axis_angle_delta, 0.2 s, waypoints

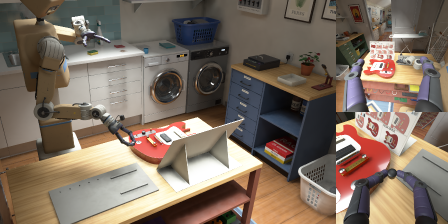R 325 -530 114, 57 -56 -61, -70 -72 1, 16, tips 0 -16 146, 0 17 146. L 295 -59 524, 21 -95 -21, -98 -21 0, 126, tips 0 75 146, 0 -74 147. Base. Camera -118 -1797 979, 40 79 -46, 90 -44 3

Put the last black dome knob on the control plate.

right position: 3.0 5.9 -0.2; rotation: 0.07 0.01 1.00 11.0; gripper: 0.2; thumb: 0.0 1.2 -0.4; index: 0.0 -1.9 -0.7
left rotation: -0.33 0.93 0.18 0.1
